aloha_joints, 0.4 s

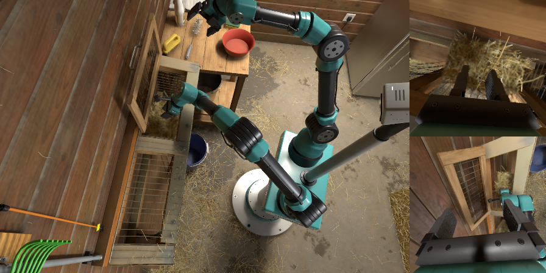R joints -20 20 67 -22 59 -86, 691 -236 1395, 64 16 -75, -73 -18 -66, 94. L joints -27 57 81 -68 52 -92, 787 -16 981, 50 31 -81, 34 -93 -15, 36. Camera 427 527 2135, 10 -39 -92, -94 -34 4
[-0.467, 0.989, 1.419, -1.190, 0.913, -1.605, 0.38, -0.346, 0.344, 1.168, -0.384, 1.029, -1.497, 1.00]

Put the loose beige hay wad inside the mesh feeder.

[-0.467, 0.989, 1.419, -1.190, 0.913, -1.605, 0.85, -0.346, 0.344, 1.168, -0.384, 1.029, -1.497, 1.00]
